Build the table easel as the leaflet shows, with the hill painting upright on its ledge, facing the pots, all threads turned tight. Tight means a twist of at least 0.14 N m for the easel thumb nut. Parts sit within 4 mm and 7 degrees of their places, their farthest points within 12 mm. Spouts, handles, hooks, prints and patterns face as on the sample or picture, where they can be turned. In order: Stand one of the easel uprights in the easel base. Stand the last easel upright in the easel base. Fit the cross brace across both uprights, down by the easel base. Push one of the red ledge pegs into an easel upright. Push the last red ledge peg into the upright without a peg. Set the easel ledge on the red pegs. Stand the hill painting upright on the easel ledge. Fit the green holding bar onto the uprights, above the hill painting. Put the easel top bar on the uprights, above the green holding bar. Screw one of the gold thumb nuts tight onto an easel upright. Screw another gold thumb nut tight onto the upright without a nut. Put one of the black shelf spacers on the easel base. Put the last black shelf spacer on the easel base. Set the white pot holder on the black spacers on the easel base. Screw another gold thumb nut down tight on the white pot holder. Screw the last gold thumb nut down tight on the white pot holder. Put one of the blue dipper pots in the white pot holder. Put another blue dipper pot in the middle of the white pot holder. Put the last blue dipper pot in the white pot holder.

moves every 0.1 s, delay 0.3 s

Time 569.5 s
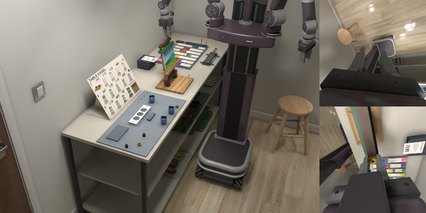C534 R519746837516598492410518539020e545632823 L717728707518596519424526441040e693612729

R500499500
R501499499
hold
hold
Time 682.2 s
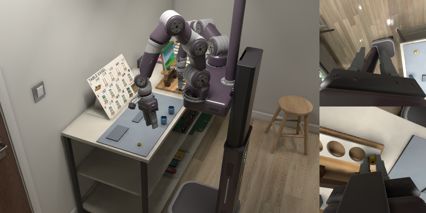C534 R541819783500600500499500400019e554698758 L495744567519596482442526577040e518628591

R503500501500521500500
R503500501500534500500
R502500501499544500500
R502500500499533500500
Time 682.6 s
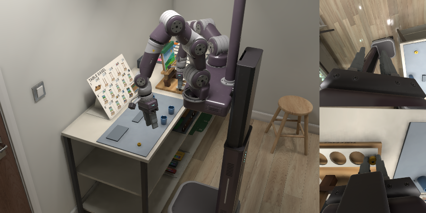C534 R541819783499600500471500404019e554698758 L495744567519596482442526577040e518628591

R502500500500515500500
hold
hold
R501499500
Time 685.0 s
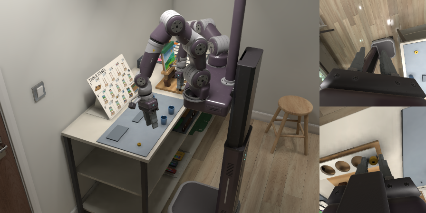C534 R541820783500600500459500409031e554698758 L495744567519596481442526577040e518628591

R501499499501447500500
R501499499500447500500
R501499499500447500500
R501499499500448500500
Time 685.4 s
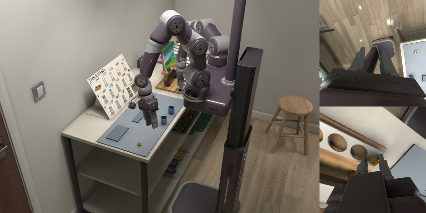C534 R541820783500600500545500411031e554698758 L495744567519596481442526577040e518628591

R501499499501448500500
R501499499501447500500
R501499499500447500500
R500499499500447500500
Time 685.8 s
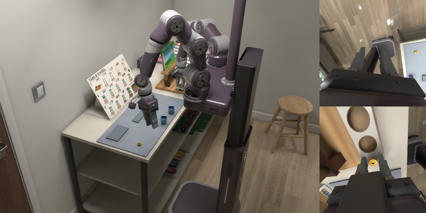C534 R541820783499600500595501469031e554698758 L495744567519596481442526577040e518628591

R500499499501448500500
R501499500501448500500
R501499500501447499500
R501499499501447499500
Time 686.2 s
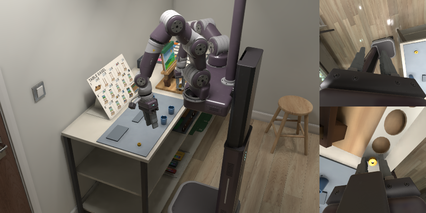C534 R541820783499600500589501545031e554698758 L495744567519596481442526577040e518628591

R501499499500447500500
R501499499500448500500
R501499499501448500500
R500499499501447500500
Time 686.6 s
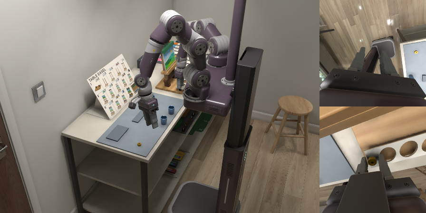C534 R541820783500600500531500595031e554698758 L495744567519596481442526577040e518628591

R501499499500447500500
R501499499500447500500
R501499499501447500500
R501499500501448500500
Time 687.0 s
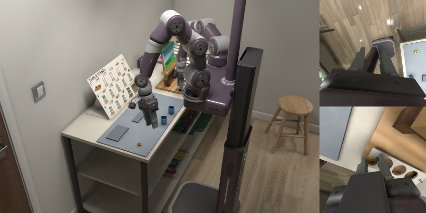C534 R541820783499600500455500589031e554698758 L495744567519596481442526577040e518628591

R501499500501448500500
R501499499501448500500
R500499499500461500500
R500499500500482500500
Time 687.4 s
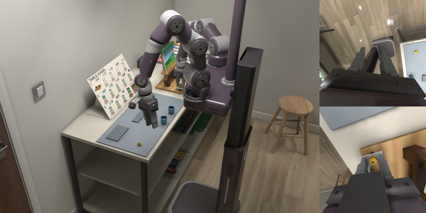C534 R541820783499600500405500532031e554699757 L495744567519596481442526577040e518628591

hold
R501499499500500500481
R501499499
hold
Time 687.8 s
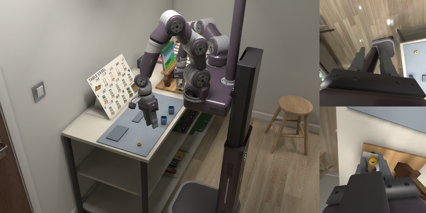C534 R541820783500600500400500496031e554699757 L495744567519596481442526577040e518628591

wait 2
R501499499500514500490
R501499499500536500500
R501499499500551500500
R501499499500555500500
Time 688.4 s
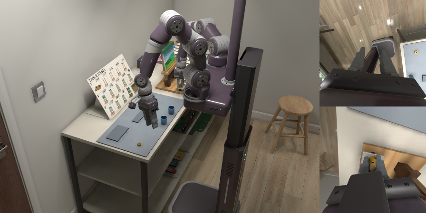C534 R541820783500600500400500499019e554699757 L495744567519596482442526577040e518628591

R500499500500555500500
R500499500500555501500
R500499500500555501500
R500499500499555500500
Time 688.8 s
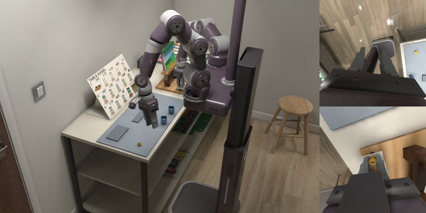C534 R541820783500600500425500566019e554699757 L495744567519596481442526577040e518628591

R500499500499555501500
R500499500500555501500
R500499501500555501500
R500499501500555501500
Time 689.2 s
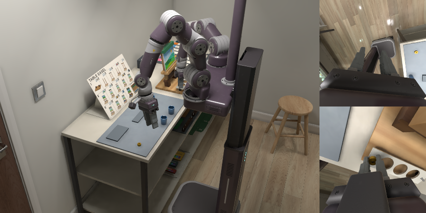C534 R541820783500600500497500600019e554699757 L495744567519596482442526577040e518628591

R500499501500555500500
R500499501500555501500
R500499501500555501500
R500499502500556501500
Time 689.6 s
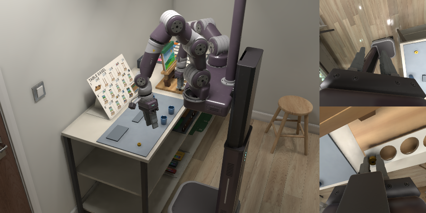C534 R541820783500600500571500571019e554699757 L495744567519596482442526577040e518628591

R500499502500556501500
R501499502500555501500
R501499502500555501500
R501499502500555501500
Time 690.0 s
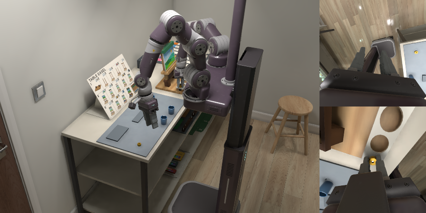C534 R541820782500600500600500496019e554699757 L495744567519596482442526577040e518628591

R501499502500555501500
R502499501500556501500
R502499501500555501500
R502499501500555500500
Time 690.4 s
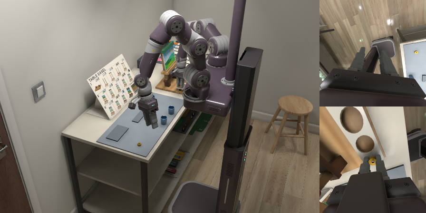C534 R541820783500600500566500425019e554699758 L495744567519596482442526577040e518628591

R502499501500555500500
R502499501500555500500
R502499500500547500500
R502499500500534500500
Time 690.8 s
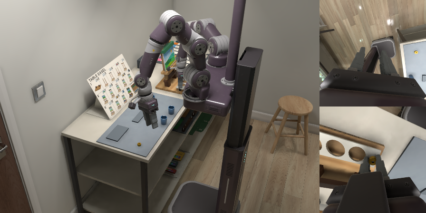C534 R541820783500600500489500401019e554698758 L495744567519596482442526577040e518628591

R502499500500520500500
hold
hold
R501499500500500500500
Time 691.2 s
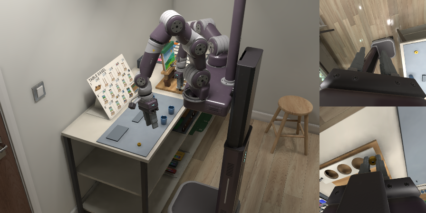C534 R541820783500600500435500424019e554698758 L495744567519596482442526577040e518628591

hold
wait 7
R501499500500500500512
hold
hold
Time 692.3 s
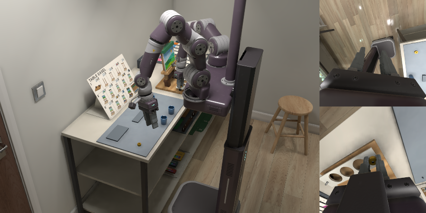C534 R541820783500600500432500427019e554699758 L495744567519596482442526577040e518628591

hold
R500499499500493500500
R501499499500474500500
R502499499500456500500
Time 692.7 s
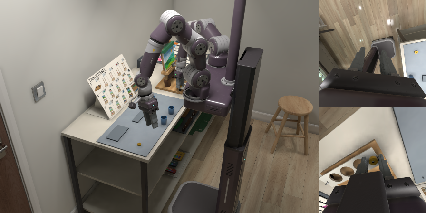C534 R541820783500600500432500427031e554699758 L495744567519596481442526577040e518628591

R502499499500448500500
R501499499500447500500
R500499499500448500500
R500499499501448500500
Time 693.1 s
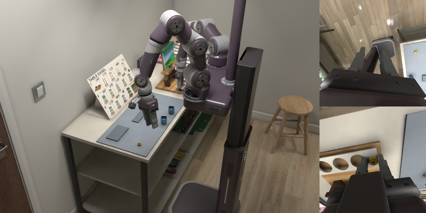C534 R541820783500600500480500402031e554699758 L495744567519596481442526577040e518628591

R501499499501447500500
R501499500500447500500
R501499500500448500500
R501499499500447500500
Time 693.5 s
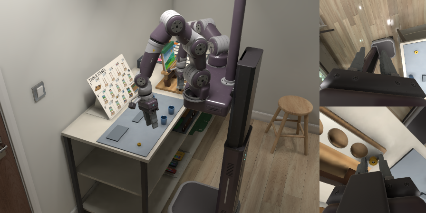C534 R541820783500600500555500417031e554698758 L495744567519596481442526577040e518628591

R501499499500447500500
R501499499500447500500
R501499499501448500500
R501499499501448500500
